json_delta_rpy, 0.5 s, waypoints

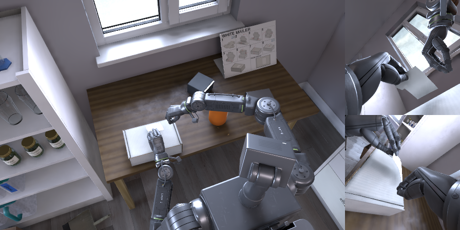R 581 82 140, 7 19 -98, 37 91 21, 0, tips 12 35 104, 18 43 105, 4 41 105, -10 43 102, -23 44 92. L 536 174 178, 96 -4 -28, -28 0 -96, 0, tips 13 -34 104, 18 -41 105, 4 -43 106, -10 -38 101, -23 -40 92. Base. Camera -131 293 1261, 55 -17 -82, -34 -94 -3

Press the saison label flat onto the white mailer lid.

{"right": {"position": {"x": 0.0, "y": -0.1, "z": 0.0}, "thumb": {"thumb_x": 0.7, "thumb_y": 3.6, "thumb_z": -1.2}, "index": {"index_x": -0.5, "index_y": -2.9, "index_z": -1.0}, "middle": {"middle_x": -0.3, "middle_y": -1.0, "middle_z": -0.6}, "ring": {"ring_x": 0.0, "ring_y": 0.7, "ring_z": 0.0}, "little": {"little_x": 0.1, "little_y": 0.2, "little_z": 0.0}}, "left": {"position": {"x": -10.7, "y": -0.2, "z": -35.6}, "rotation": {"roll": 2.6, "pitch": 1.6, "yaw": -2.4}, "thumb": {"thumb_x": 0.8, "thumb_y": -17.4, "thumb_z": -7.8}, "index": {"index_x": -1.4, "index_y": 11.8, "index_z": -4.9}, "middle": {"middle_x": 0.4, "middle_y": 6.6, "middle_z": -3.3}, "little": {"little_x": 0.1, "little_y": 0.0, "little_z": 0.0}}, "base": {"forward": 0.0, "left": 0.1, "turn_left": 0.0}}
